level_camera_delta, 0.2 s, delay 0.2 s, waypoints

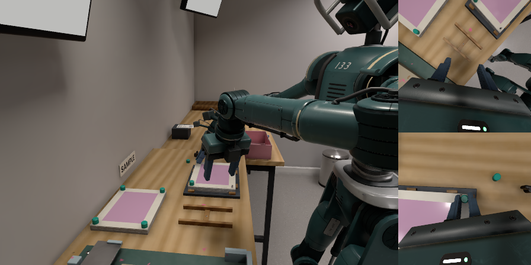R -1 433 1050, -48 88 -7, -13 0 99, 17. L 54 300 635, -12 94 32, 93 -1 36, 62. Base. Camera 482, 0 28 96, 100 0 0

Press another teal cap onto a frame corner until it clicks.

R500503500500501499516 L501500500 B500500500
